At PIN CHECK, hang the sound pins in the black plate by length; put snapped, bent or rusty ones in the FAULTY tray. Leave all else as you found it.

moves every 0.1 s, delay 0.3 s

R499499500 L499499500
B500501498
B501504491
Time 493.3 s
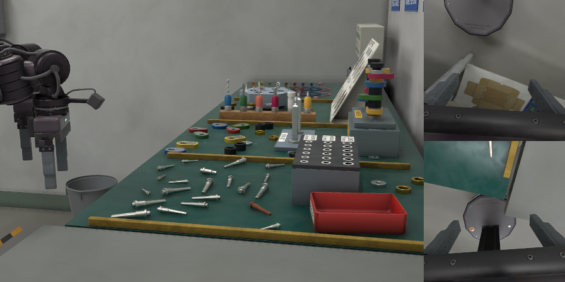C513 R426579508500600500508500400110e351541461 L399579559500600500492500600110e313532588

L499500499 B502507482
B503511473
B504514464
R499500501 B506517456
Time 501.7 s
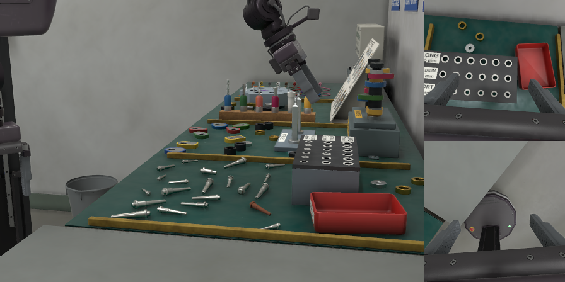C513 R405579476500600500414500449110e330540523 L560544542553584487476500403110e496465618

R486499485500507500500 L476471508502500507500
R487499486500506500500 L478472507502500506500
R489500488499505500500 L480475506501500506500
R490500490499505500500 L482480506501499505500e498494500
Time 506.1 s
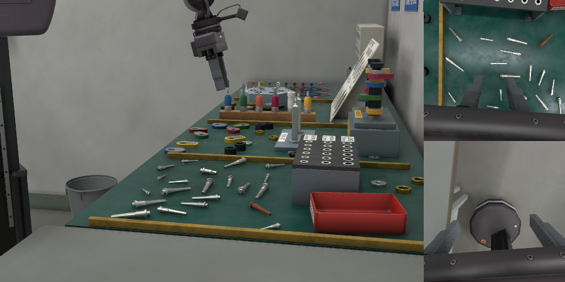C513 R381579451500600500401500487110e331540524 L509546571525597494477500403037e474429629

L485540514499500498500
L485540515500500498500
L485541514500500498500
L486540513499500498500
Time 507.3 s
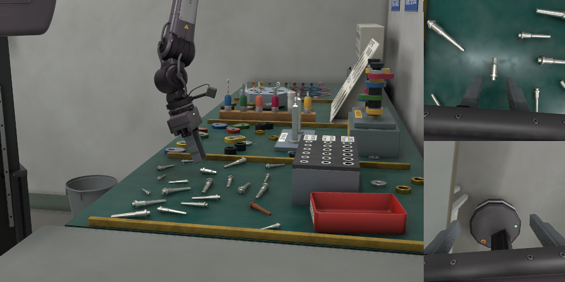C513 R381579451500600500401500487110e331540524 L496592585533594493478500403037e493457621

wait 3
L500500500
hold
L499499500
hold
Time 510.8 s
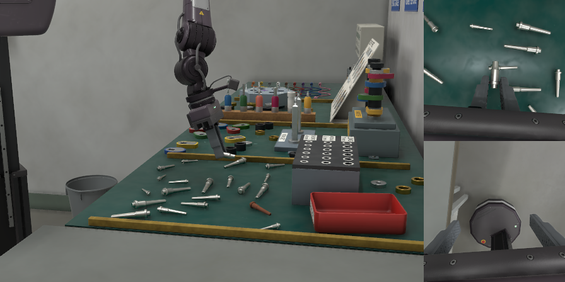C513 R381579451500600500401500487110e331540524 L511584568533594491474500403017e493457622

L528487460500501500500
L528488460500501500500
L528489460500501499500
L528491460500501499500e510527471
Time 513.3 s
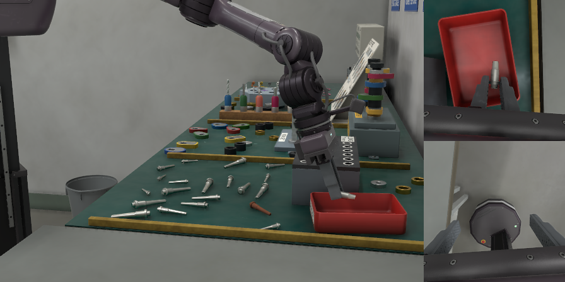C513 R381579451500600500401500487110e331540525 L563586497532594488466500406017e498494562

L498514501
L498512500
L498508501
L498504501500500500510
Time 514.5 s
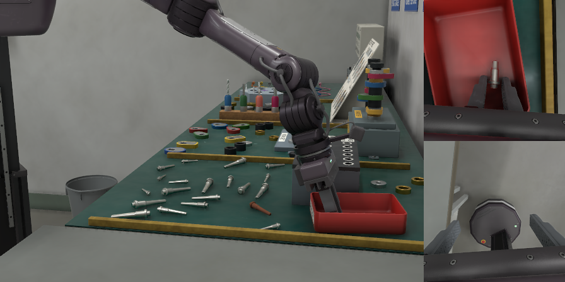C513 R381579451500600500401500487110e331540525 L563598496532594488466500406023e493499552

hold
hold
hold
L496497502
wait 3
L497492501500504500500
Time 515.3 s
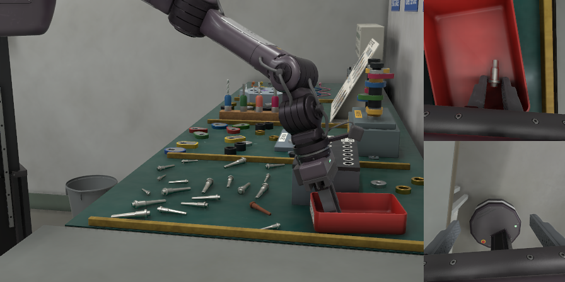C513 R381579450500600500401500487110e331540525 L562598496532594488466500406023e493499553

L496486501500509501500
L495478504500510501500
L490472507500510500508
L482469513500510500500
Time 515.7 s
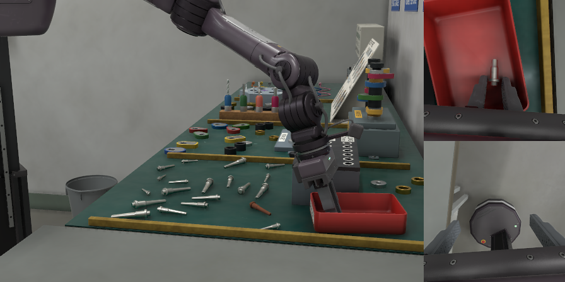C513 R381579450500600500401500487110e331540525 L562596496531594487462500408023e494498555

L473469518500509501500
L466476522500509501500
L461484525500510501500
L458494527500510500500
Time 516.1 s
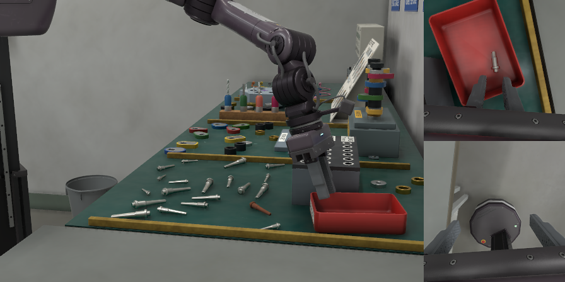C513 R381579451500600500401500487110e331540525 L555583502528594482447500415031e501491576

L458501527500510500500
L459509526500510501500
L461514524500510501500
L468519520500510500500
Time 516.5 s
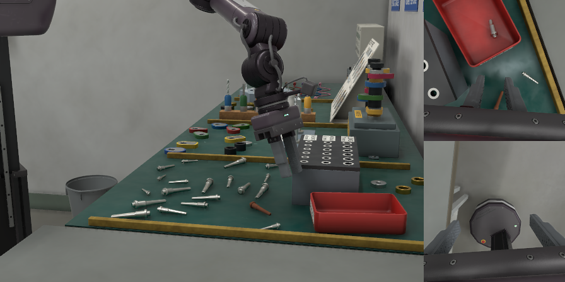C513 R381579451500600500401500487110e331540525 L538579513525594478434500424031e502485595

L477521514499510500500
L486519508499510500500
L494514503499509499500
L498507500500506499500
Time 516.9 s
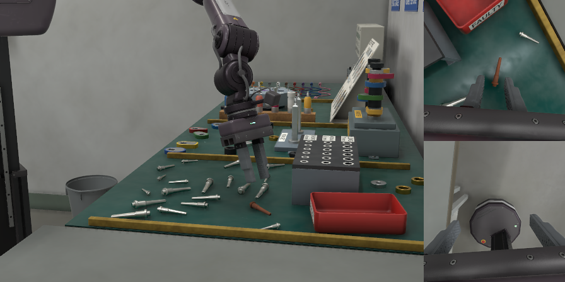C513 R381579451500600500401500487110e331540524 L526586522522594475425500434031e500482603

hold
hold
hold
hold
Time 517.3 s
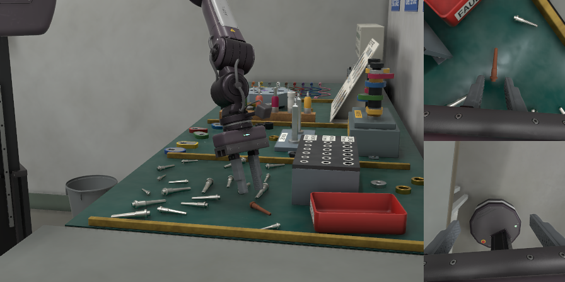C513 R381579451500600500401500487110e331540524 L524592523520594472418500443031e500483604

hold
L500500500
hold
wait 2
L499505500
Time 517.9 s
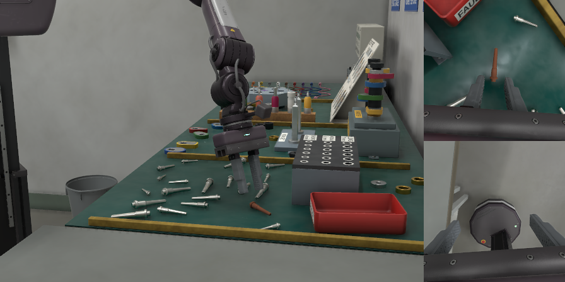C513 R381579451500600500401500487110e331540524 L524592523520594472418500443031e500483604

L500511499500499500500
L501514499
L501513498
L500509499
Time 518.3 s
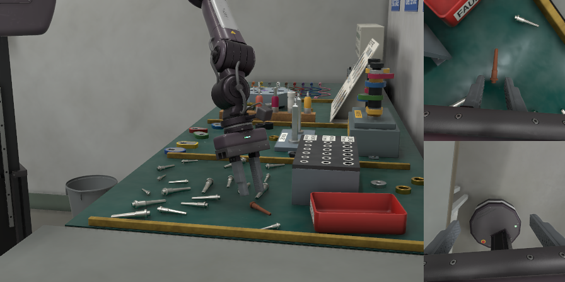C513 R381579451500600500401500487110e331540524 L524594522520594472419500442031e500485602

L499505499
hold
hold
L498499501500500500469
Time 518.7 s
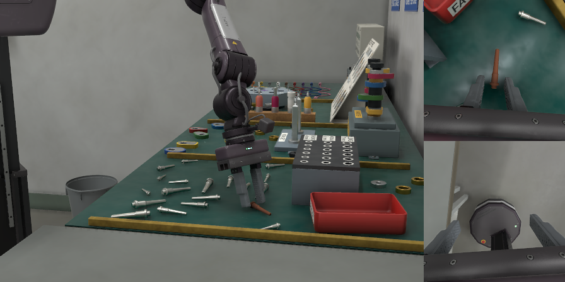C513 R381579450500600500401500487110e331540524 L525599521520594472419500442031e500487601

hold
hold
hold
hold
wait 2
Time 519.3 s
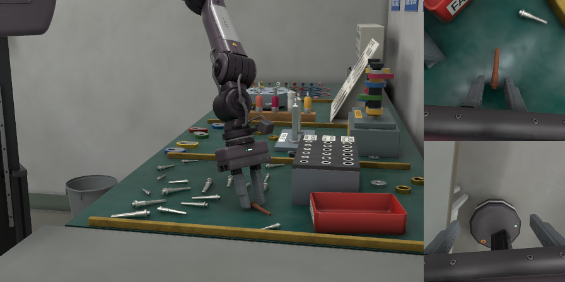C513 R381579451500600500401500487110e331540524 L525599522520594472419500442017e500488600

hold
L499493500500495500500
L501487500500490501500
L505479498501486501500
L510473495501484501500
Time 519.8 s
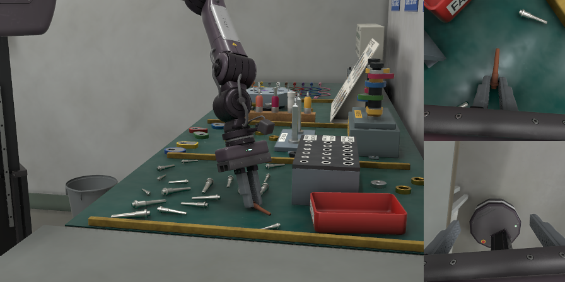C513 R381579451500600500401500487110e331540524 L525599522520594472419500442013e500488600

L521469491501482501500e505495488
L530469488501482501500
L536473484501482500500
L539479483501482500500
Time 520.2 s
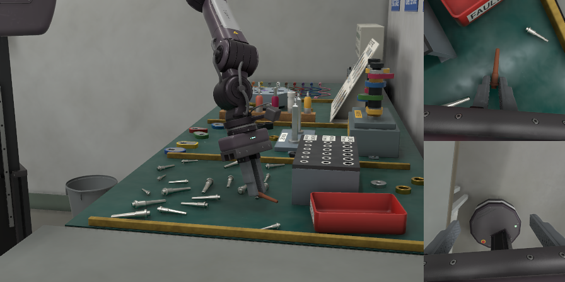C513 R381579451500600500401500487110e331540524 L527591520523595477432499427013e500486600

L541486483501483499500
L541493483500482498500
L535502485500482498500
L526510489500483498500
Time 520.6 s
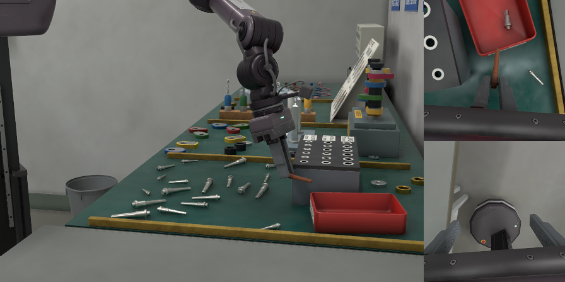C513 R381579451500600500401500487110e331540524 L543580514527595486455500411013e502487590

L514513494499485497500
L505512499499488497500
hold
L498501502
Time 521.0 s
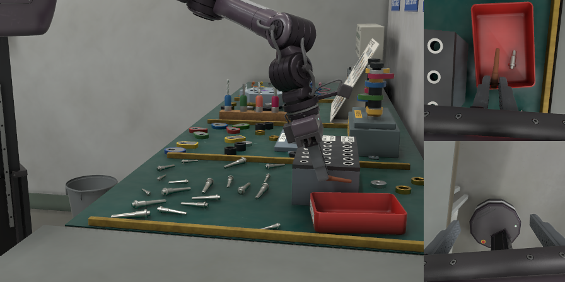C513 R381579450500600500401500487110e331540525 L559581507531595494480500402013e501491573

L498499501500500500500
hold
hold
hold
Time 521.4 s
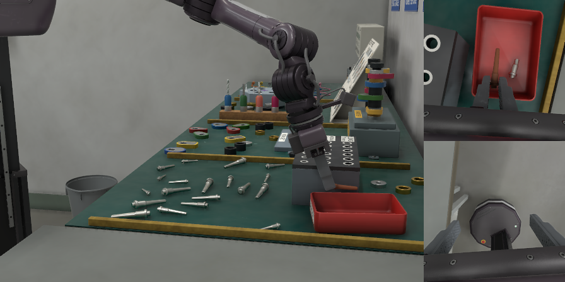C513 R381579451500600500401500487110e331540525 L561584507534594497491500400013e500493570

hold
hold
hold
hold
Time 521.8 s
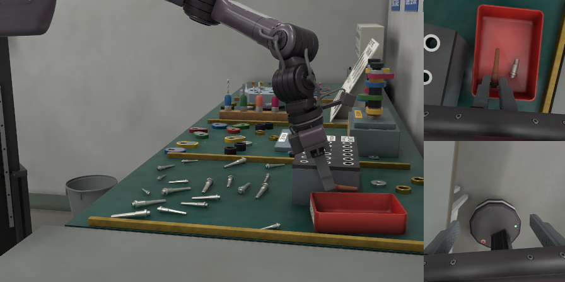C513 R381579450500600500401500487110e331540525 L561584506534594497491500400013e500493570

L498502500
L498506500
L498511501
L498514501
L498515501
L498514500
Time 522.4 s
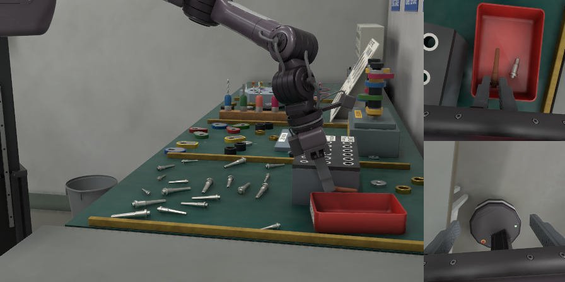C513 R381579451500600500401500487110e331540525 L561586506534594497491500400013e500494569

L498514500
L498513501
L498509501
L498505501500500500510
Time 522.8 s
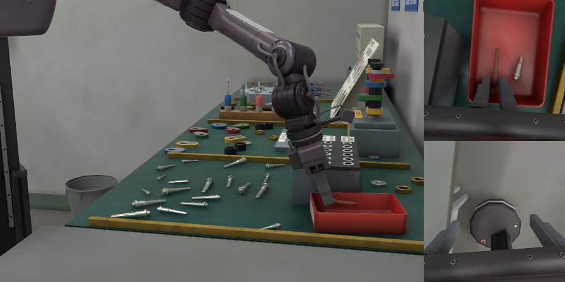C513 R381579451500600500401500487110e331540525 L561594506534594497491500400013e497497565

L499501500500500499508
hold
L498498501
hold
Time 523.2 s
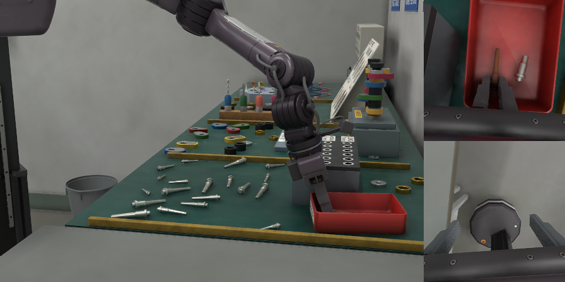C513 R381579451500600500401500487110e331540525 L561598506533594497491500400013e496499563

hold
hold
hold
L498493501500499503500
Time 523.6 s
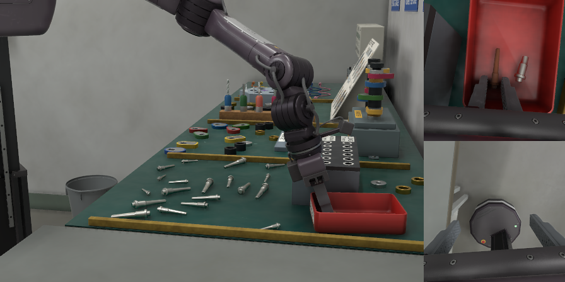C513 R381579451500600500401500487110e331540525 L561598506534594497491500400021e496499563

L496487501500499506500
L492479500500499507500
L486472501500498507512
L476467502500498506500
L465467503500499506500
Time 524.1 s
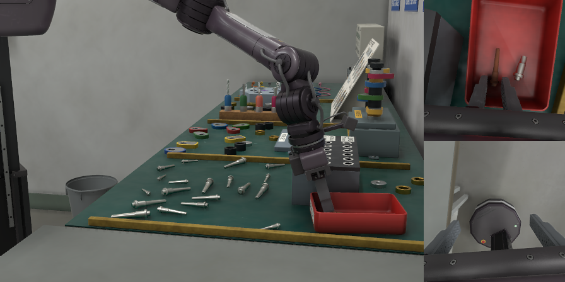C513 R381579451500600500401500487110e331540525 L560595506529596497492500400021e497498562

L458472503500499507500
L454477502500499507500
L451483502500499507500
L450487502500498508500e502495510
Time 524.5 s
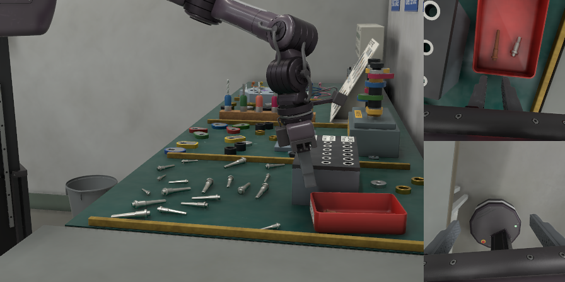C513 R381579451500600500401500487110e331540525 L549581507520598497494499400030e500493571

L449490501500498508500e504489506
L448493502500499507500e505486504
L447497502501499507500e504487502
L447499502501499507500e503489499
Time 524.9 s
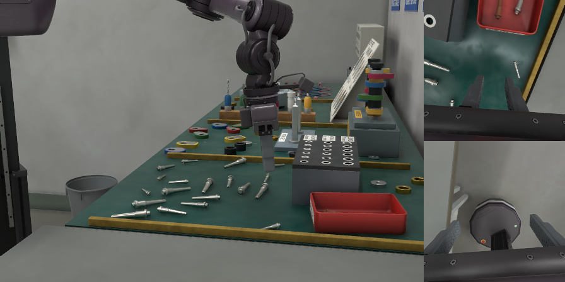C513 R381579451500600500401500487110e331540525 L528574508509600497497498400033e502491578

L448502502500499508500e502493498
L449506502500498508500
L450509502500498507500
L450513502501499507500
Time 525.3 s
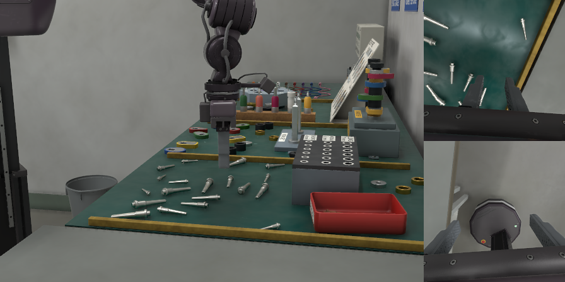C513 R381579451500600500401500487110e331540525 L506573509500600498498498400033e503485580

L452518502501499507500
L456522501500499507500
L467525501500499507500
L477524501500499507500
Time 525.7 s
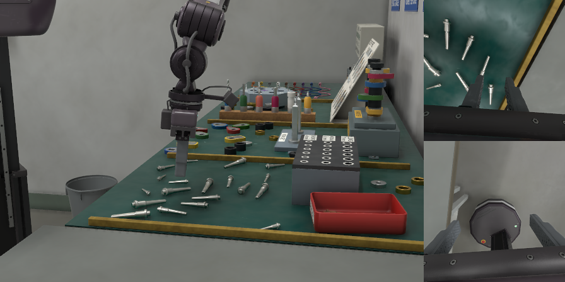C513 R381579451500600500401500487110e331541524 L485578509489599499501499400033e503487580

L486520501500499507500
L494514501500499506500
L498506501
L499501500
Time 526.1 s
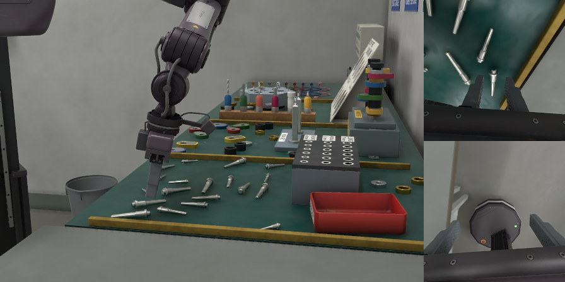C513 R381579450500600500401500487110e331541524 L472589510478598499503500400033e501494578

hold
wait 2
L499499501
hold
L499500501
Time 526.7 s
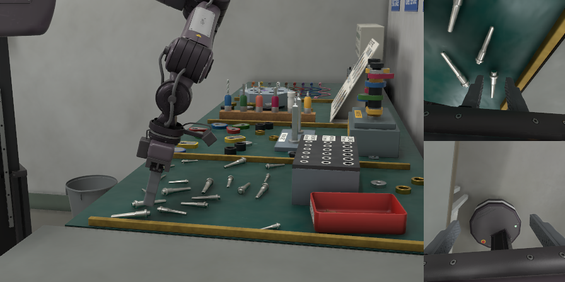C513 R381579451500600500401500487110e331541525 L471592510474597499503500400033e500496577

L499500501
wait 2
L498505501500499500500
L498511501500498500500
L498514501
L498513500
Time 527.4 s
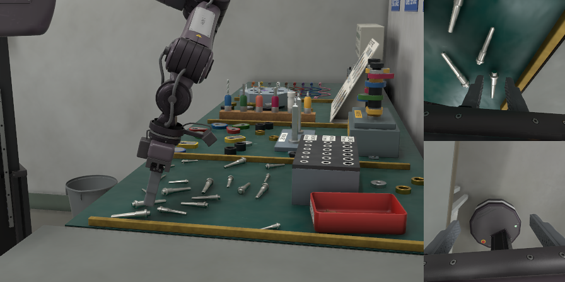C513 R381579451500600500401500487110e331541524 L471592510474597499503500400033e500496578

L497510500
L498506500
hold
hold
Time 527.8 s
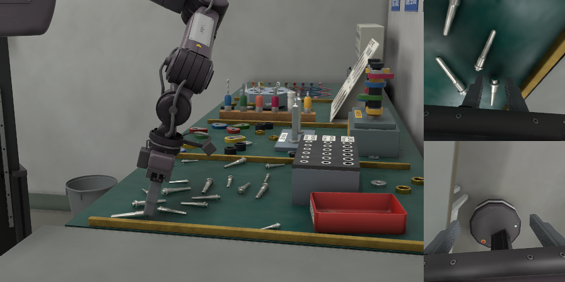C513 R381579451500600500401500487110e331541524 L471598510474597499505500400033e499498577

L499499501500500500467
hold
hold
hold
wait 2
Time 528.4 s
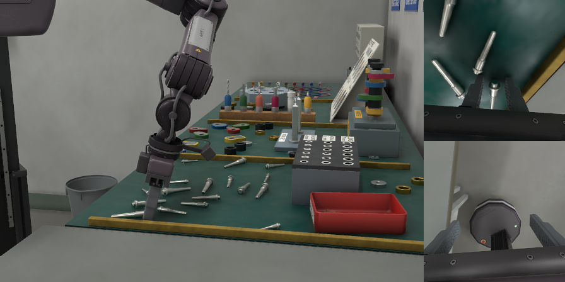C513 R381579451500600500401500487110e331541525 L470600510474597499505500400033e498499576

hold
hold
L501494500501499495500
L503488501503499490500
L509481502504499488500
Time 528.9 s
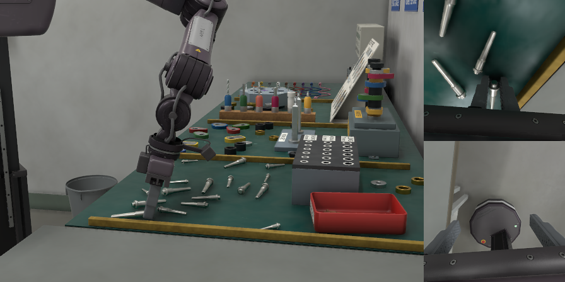C513 R381579451500600500401500487110e331541525 L470600510474597499505500400017e498499576

L516477504504498486500
L527473505504498485500e506484494
L536471507504498486500e509475492
L541472508504498486500e510470491
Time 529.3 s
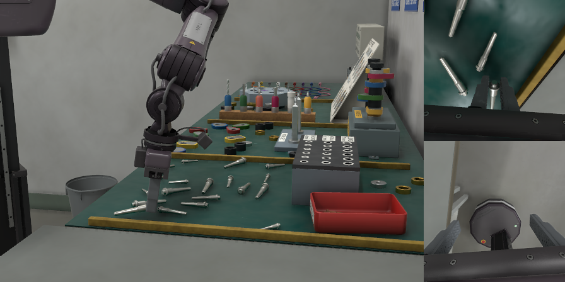C513 R381579451500600500401500487110e331541525 L473595510486599502507503400017e499497575

L542474509504498485500e508470490
L543475508504498485500e506470490
L543477508504498485500e504471488
L544479509504498485500e503472489
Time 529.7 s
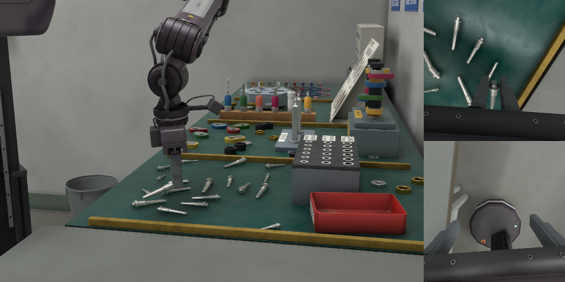C513 R381579451500600500401500487110e331541525 L488583513508599507511506401017e503487573

L545479508503498485500e501474489
L545479508503498485500e500475489
L545480509503498485500e498484492
L546482509503498485500e500491495
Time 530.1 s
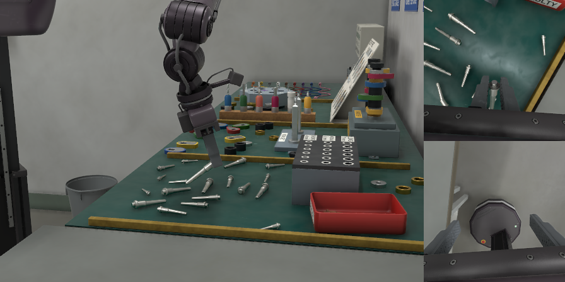C513 R381579450500600500401500487110e331540525 L511572517532594514516509402017e505471569

L545483509503499485500
L545483508503499484500
L546484509503499484500
L546485508502499485500
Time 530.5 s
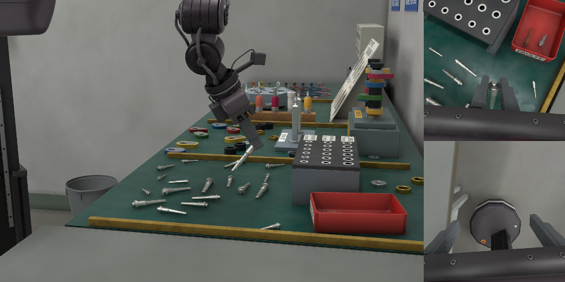C513 R381579450500600500401500487110e331540525 L529565520550585519521509403017e505466568

L546487508502499485500
L547489509502499484500
L546491509502499484500
L539496507502500485500e498514493
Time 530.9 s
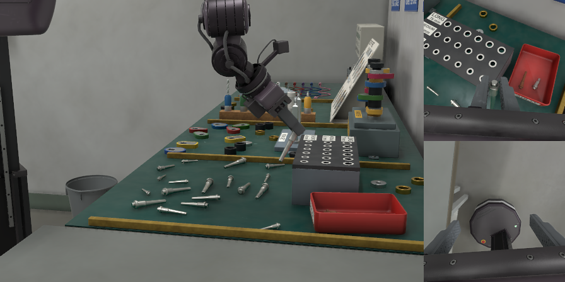C513 R381579451500600500401500487110e331540525 L550558523567570523525508403017e505465567

L531500506502500485500e497519492
L519505504502500486500
L508507502501500489500
L501506500500500494500
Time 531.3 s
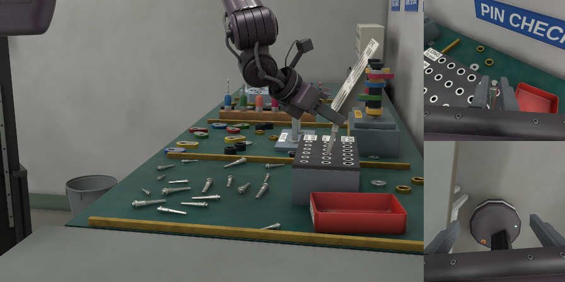C513 R381579451500600500401500487110e331540525 L571555527581552526528505404017e505469565

L498501500500500498500
hold
L498499501
hold
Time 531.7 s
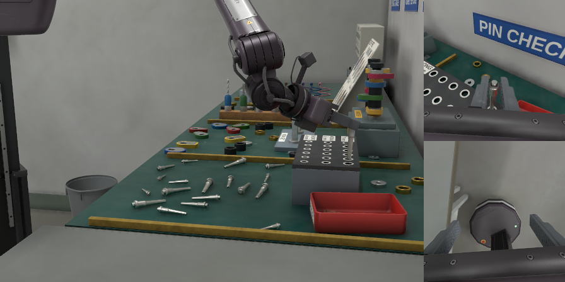C513 R381579450500600500401500487110e331540525 L577558528588538527529502404017e503475560

L498502501
L498506501
L497510500
L497514500
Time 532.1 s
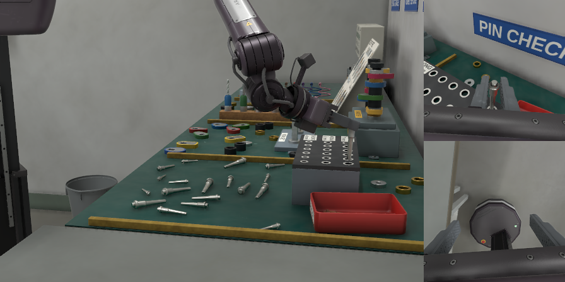C513 R381579451500600500401500487110e331540525 L577558528588538527529502404017e503475560

L497515500
L497515500
L497515500
L498515500
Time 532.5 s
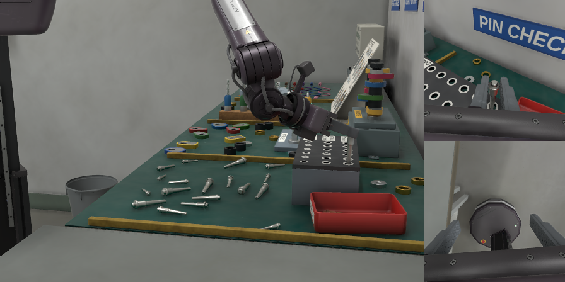C513 R381579451500600500401500487110e331540525 L577562528588538528529502404017e502478559

L498513500
L497512500
L497509501
L498505501500500500510
